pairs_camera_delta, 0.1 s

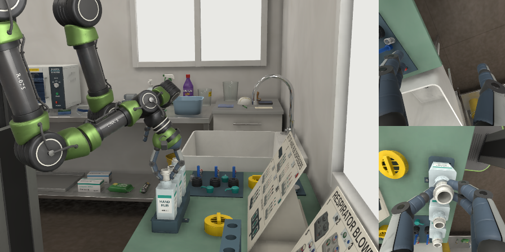R -73 154 1291, -3 98 20, -100 -2 -4, 17, tips 0 -17 145, 12 17 147, -12 17 146. L -139 64 1797, 2 98 21, -82 -10 56, 126, tips 0 75 145, 12 -74 147, -12 -74 147. Base. Camera 592, -2 -98 -20

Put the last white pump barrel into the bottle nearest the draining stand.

R: position x=+0 y=+0 z=+0 grip=-15 thumb thumb_x=+0 thumb_y=+4 thumb_z=-1 index index_x=+0 index_y=-4 index_z=-1 middle middle_x=+0 middle_y=-4 middle_z=-1 | L: position x=+0 y=+0 z=+0
